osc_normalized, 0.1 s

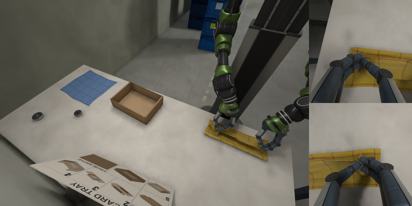R 466 -29 49, 47 5 -88, 9 -100 0, 0, tips 0 -7 144, 12 6 145, -12 6 145. L 453 173 50, 46 13 -88, 13 -99 -8, 0, tips 0 6 147, 12 -5 147, -12 -5 148. Base. Camera 968 -90 693, -54 -37 -76, -56 83 -2

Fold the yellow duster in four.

[-0.011, 0.003, 0.005, 0.009, -0.097, 0.016, 1.00, 0.000, 0.000, 0.000, 0.000, 0.000, 0.000, 0.000, 0.000, 0.000, -0.018, 0.001, 0.003, -0.006, -0.104, -0.003, 0.99, 0.000, 0.000, 0.000, 0.000, 0.000, 0.000, 0.000, 0.000, 0.000, 0.000, 0.000, 0.000]
